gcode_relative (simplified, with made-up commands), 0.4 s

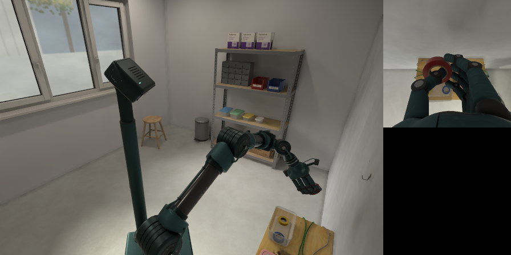R 755 166 418, 48 -51 -72, -70 -71 4, 5, tips 0 -10 143, 35 2 145, 12 14 147, -12 14 147, -35 2 145. Camera 50 -493 1095, 15 90 -41, 99 -17 0

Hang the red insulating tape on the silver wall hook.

G91 G1 X9.6 Y-32.9 Z89.6 A-10.0 B-9.5 C0.8 S0.0
